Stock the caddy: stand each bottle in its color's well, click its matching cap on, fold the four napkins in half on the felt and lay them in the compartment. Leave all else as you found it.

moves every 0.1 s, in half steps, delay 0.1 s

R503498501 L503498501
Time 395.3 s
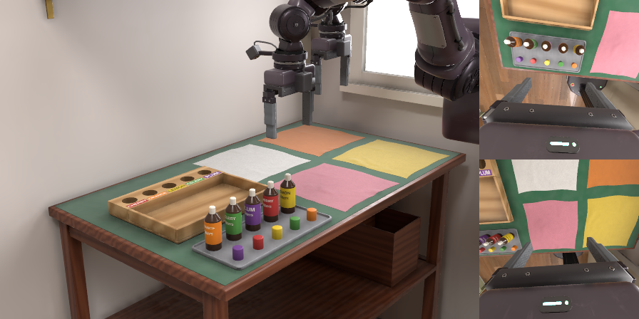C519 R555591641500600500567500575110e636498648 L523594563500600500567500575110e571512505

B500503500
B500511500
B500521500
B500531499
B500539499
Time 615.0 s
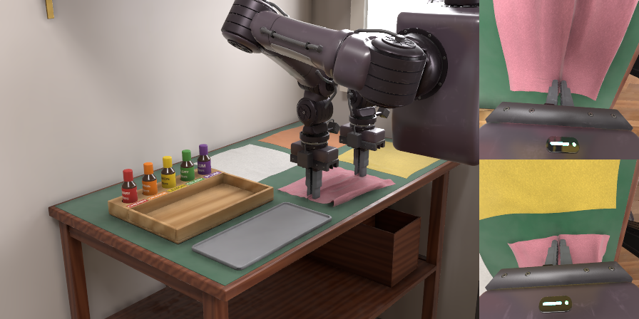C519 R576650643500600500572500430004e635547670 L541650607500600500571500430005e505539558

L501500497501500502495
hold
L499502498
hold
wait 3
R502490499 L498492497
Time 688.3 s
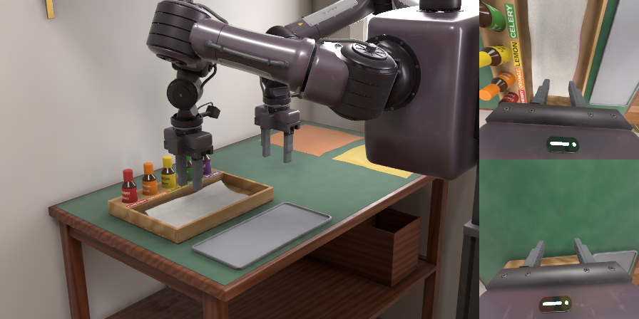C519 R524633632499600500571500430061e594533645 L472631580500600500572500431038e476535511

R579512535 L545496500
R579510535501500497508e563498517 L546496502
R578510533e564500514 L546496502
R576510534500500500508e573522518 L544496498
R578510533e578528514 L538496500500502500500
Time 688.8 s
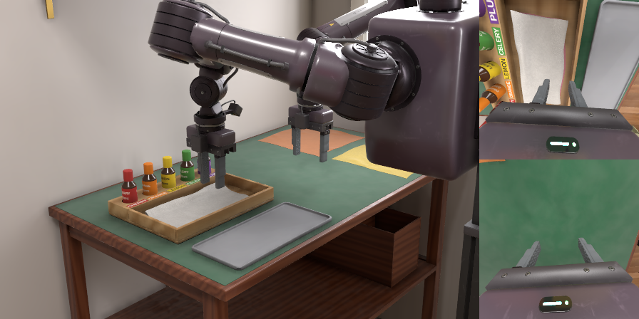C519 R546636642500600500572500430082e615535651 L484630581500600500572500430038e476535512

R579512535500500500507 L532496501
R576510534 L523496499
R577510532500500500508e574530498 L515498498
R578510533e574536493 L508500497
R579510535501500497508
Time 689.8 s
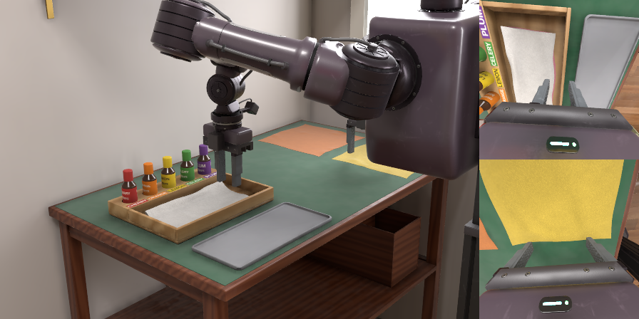C519 R587644660500600499572500430107e654548646 L491629581500600500571500430038e476535513

R509522506e501516502
R506512501
hold
hold
hold
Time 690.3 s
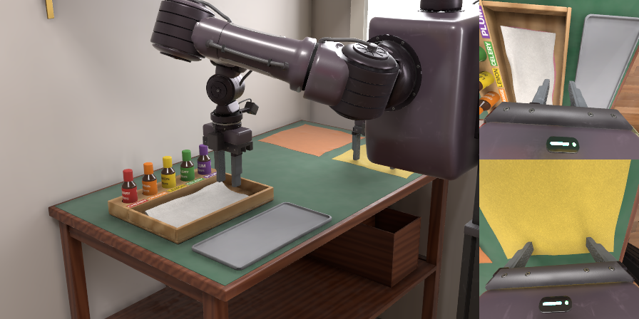C519 R589649662500600500572500430107e655551646 L491629581500600500571500430038e476535513

L501498497
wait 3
R498496497
R495496496 L500500496
R495498496
L500500496
R501498497
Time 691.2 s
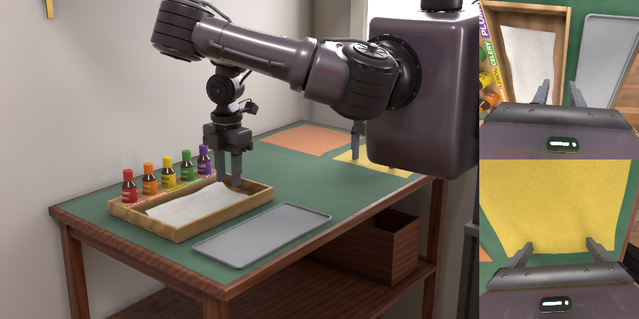C519 R588649662500600500572500430107e654551646 L491629581500600500571500430038e476535513

hold
R501500497
R501504497
R501508497
hold
R501498497501500502503
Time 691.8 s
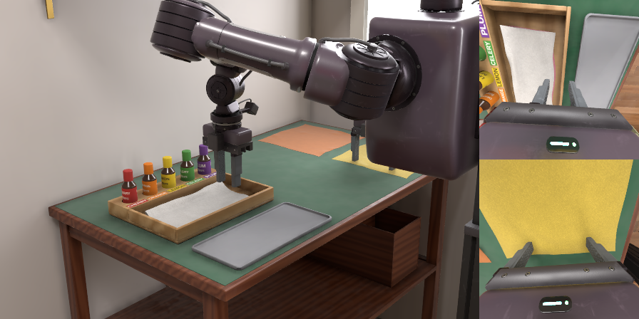C519 R588650662500600500572500430107e654551646 L491629581500600500571500430038e476535513

hold
R501500497
R501502497
hold
R501502497
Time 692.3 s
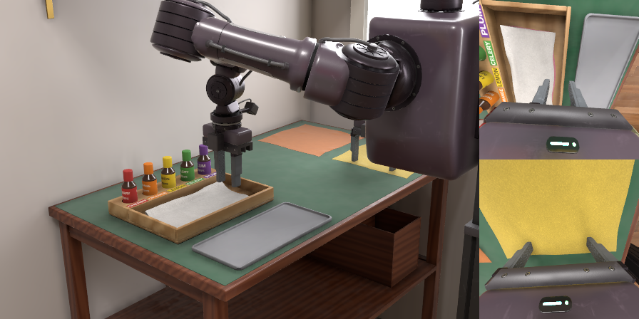C519 R588650662500600500572500430110e654551646 L491629581500600500571500430038e476535513

hold
hold
R501504497
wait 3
R497502495
R492502488
R486502483
R482502479500500500500
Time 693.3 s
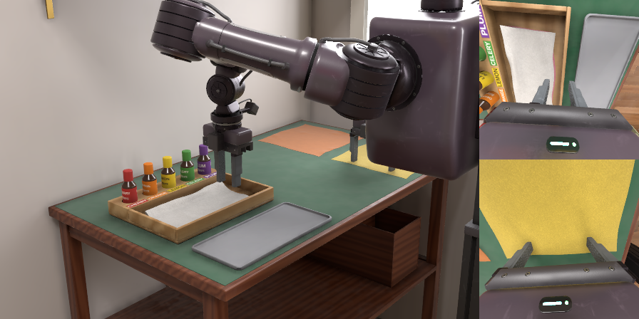C519 R587650660500600500572500430110e653551646 L491629581500600500571500430038e476535513

R476502473
R472502471
R471502469
R470502467
R470502467
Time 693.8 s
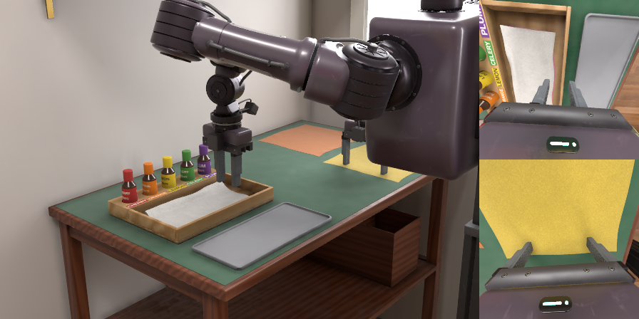C519 R579650654500600500572500430110e646550649 L491629581500600500571500430038e476535513

R470502467
R471502466
R471504466
R471502469
R470502467
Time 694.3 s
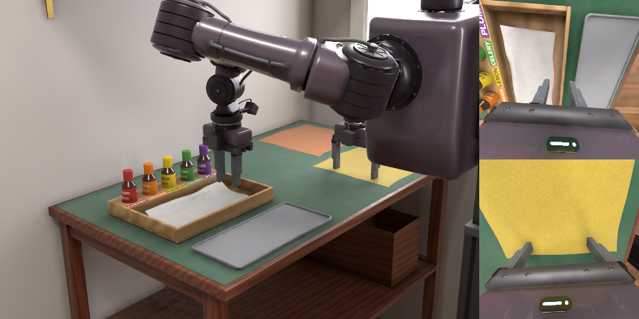C519 R571650646500600500572500430110e638549651 L491629581500600500571500430038e476535513

R470502467
R470502467
R470502467
R471502469
R471502469
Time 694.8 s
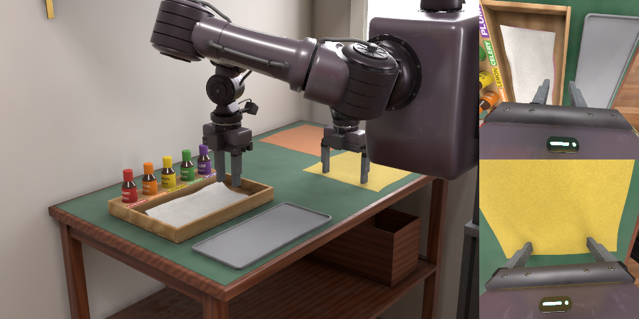C519 R563650638500600500572500430110e628549653 L490629581500600500571500430038e476535513

R470502467
R470502467
R471502469
R472502468
R471502466
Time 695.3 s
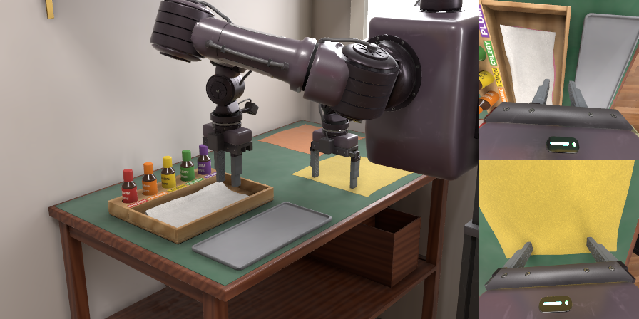C519 R555650631500600500572500430110e618549653 L490629581500600500571500430038e476535513

R470502467
R471502469
R471502469
R471502469
R471502469
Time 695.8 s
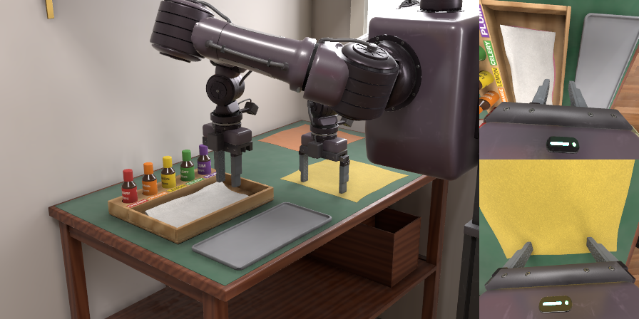C519 R547650623500600500572500430110e607550652 L490629581500600500571500430038e476535513

R471502469
R471504469
R472504468
R475504471
R478502476
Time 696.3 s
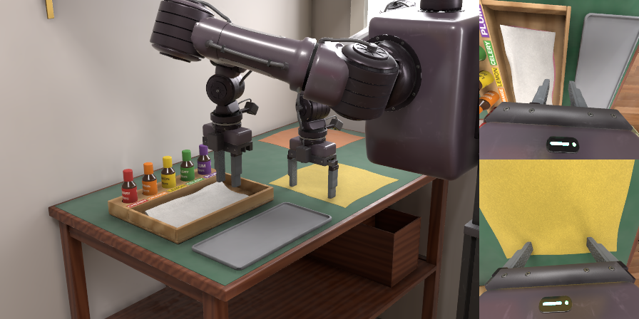C519 R540650616500600500572500430110e598551649 L490629581500600500571500430038e476535513

R484504482
R490504488
hold
hold
hold
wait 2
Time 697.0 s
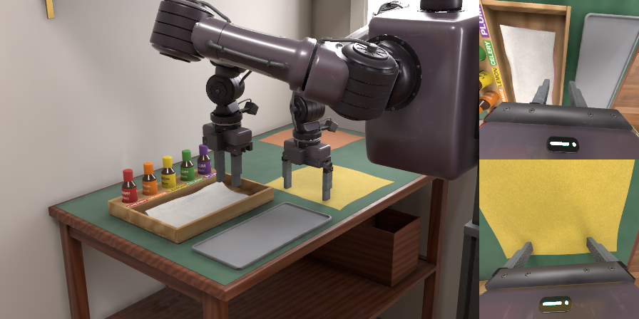C519 R537650613500600500572500430110e595551648 L490629581500600500571500430038e476535513

R502490496500500500497 L512500507
R504478500500500500490 L525502517
R516478514498500501488 L538504526
R530482528498500501473 L547504529
R540486536 L553506535
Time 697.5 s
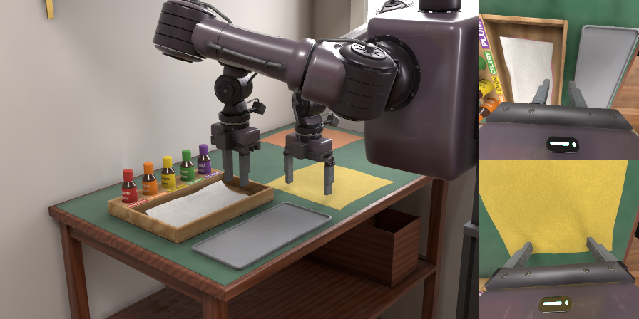C519 R540646616500600499572500430104e600549650 L498631586500600500571500430038e478536520

R542490540500500500465 L555506538e522502553
R541490542 L555508538
R542490540500502500480 L555508538
R542492540 L556508536
R540492541502500499494 L554506537
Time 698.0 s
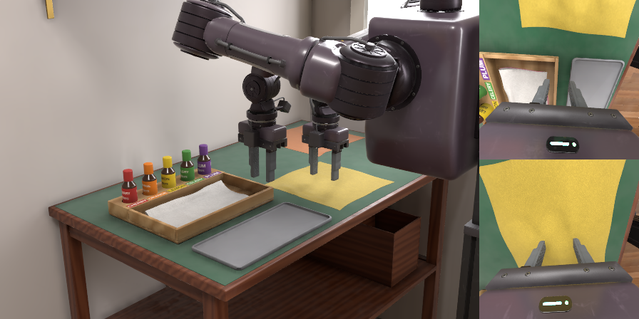C519 R552643628499600499571500430055e617548653 L513633597500600499571500430038e485538534

R542496540 L554506537
R542502540500500500496 L554508537
R542504540 L554512537
R540502541502500499495e543498496 L552516533e537512543
R539502539e539498494 L548528527e539516542
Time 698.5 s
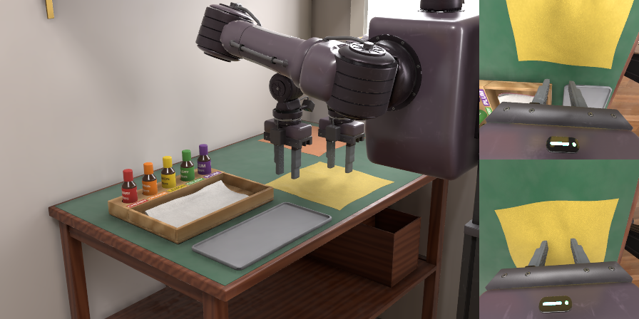C519 R564644640500600499571500430040e631548652 L528636608500600499571500430038e495541548

R538504537e542502495 L542540521
R532508532500500500500e535506495 L534540516
R524512523e524506497 L524534511
R514516510e509506499 L512528504
R505514504500500500497 L502520499
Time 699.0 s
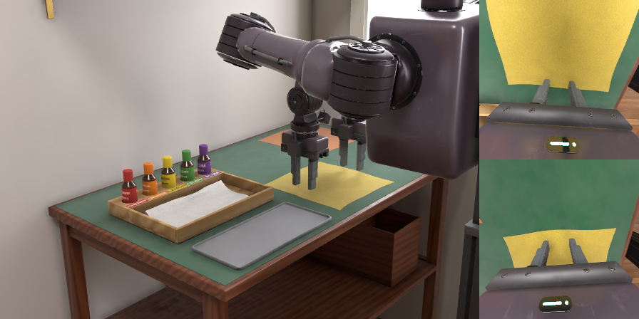C519 R571647648499600499571500430040e640550651 L537646613500600499571500430038e502547555

R502506499 L498510497
hold
R501500497
hold
hold
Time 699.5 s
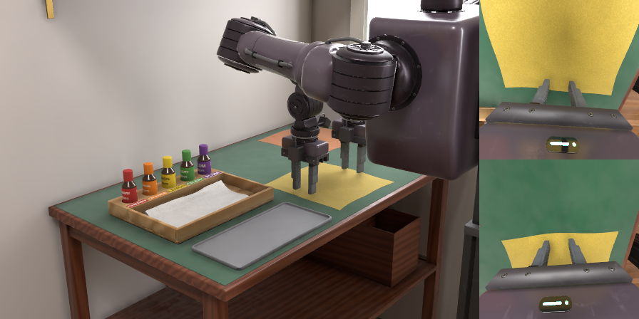C519 R572648649499600499571500430037e640550651 L536648613500600500571500430038e502548555

R501498497
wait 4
R501502497 L501504497
R501508497 L501514497
R501508497 L501518497
L501512497
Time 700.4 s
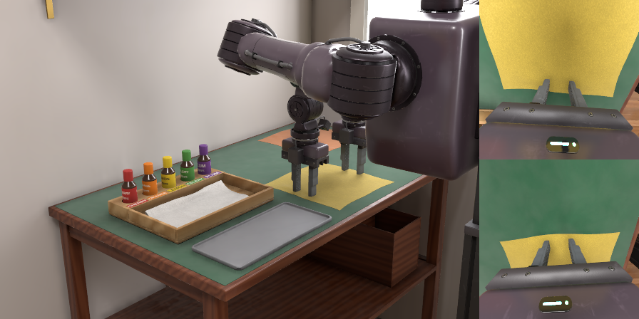C519 R572650649499600499571500430037e639550651 L536650613500600500571500430038e502550555

L501510497
L501508497
R499502498 L501506497
hold
L501504497
R499502498
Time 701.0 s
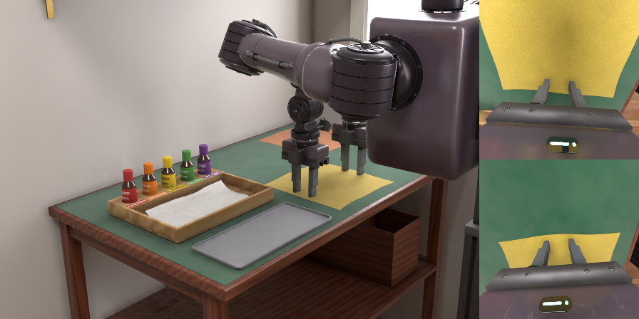C519 R572650648500600499571500430037e639551651 L536650613500600500571500430038e502550555

R499502498500500500493 L501504497502500499492
hold
R499502498500500500493
hold
hold
R502500499500500500497
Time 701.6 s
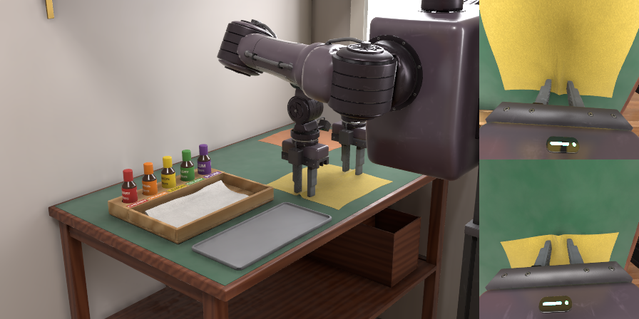C519 R571650648500600500571500430031e639551651 L536650613500600500571500430031e502550555

hold
R501502497
R501502497500500500494 L501504497500500500490
hold
hold
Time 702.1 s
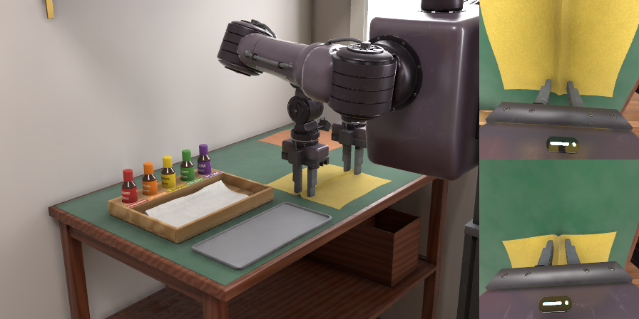C519 R571650649499600500571500430022e639551651 L536650613500600500571500430031e502550555

hold
hold
hold
R501502497500500500491 L500504496500500500493
hold
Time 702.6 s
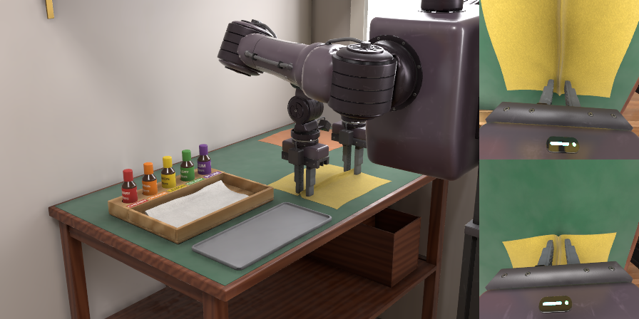C519 R571650649499600500571500430022e639551651 L536650613500600500571500430016e502550555

hold
hold
hold
hold
R502502499500500500493 L498504497500500500493
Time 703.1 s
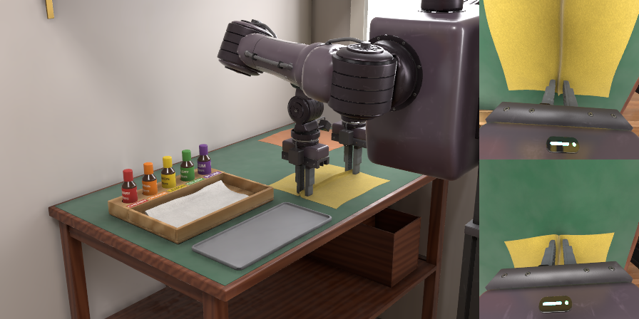C519 R571650649499600500571500430014e639551651 L536650613500600500571500430015e502550555

R502502499500500500493 L498504497500500500493
R501502497500500500495 L500504496500498500493
hold
L499504498500500500500
hold
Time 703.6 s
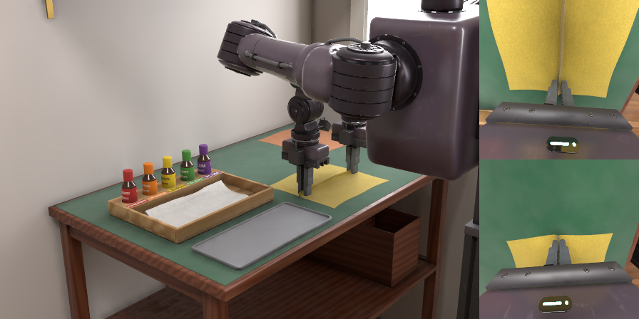C519 R571650649499600500571500430002e639551651 L536650613500600500571500430007e502550555

L500504496500500500495
hold
hold
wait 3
R500494500 L497496499
R498484501 L496486500
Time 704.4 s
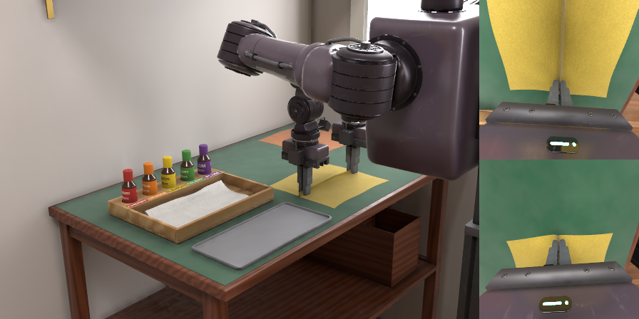C519 R571649649499600500571500430002e639551651 L536650613500600500571500430002e502550555

R495472503 L494474502
R493466504 L492466503
R493462507502502499500 L490462504
R491460508 L489460505
R491460508 L490462506
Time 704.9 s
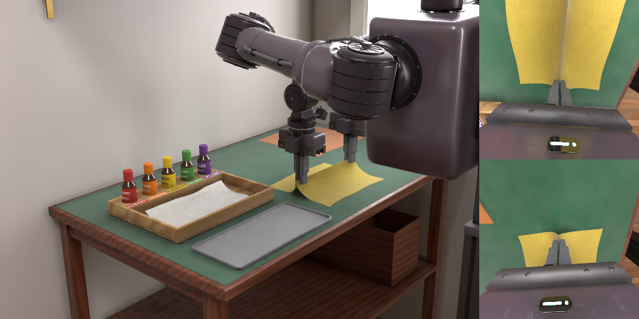C519 R569640651499600500571500429002e639548651 L534641615500600500571500430002e501545554

R489460509 L488462508
R489462509e484474501 L488462508e514466503
R489462509e483468499 L487462509e517458504
R489460512e483474499 L487460509e513470501
R488462510e483476499 L487462509e511480502
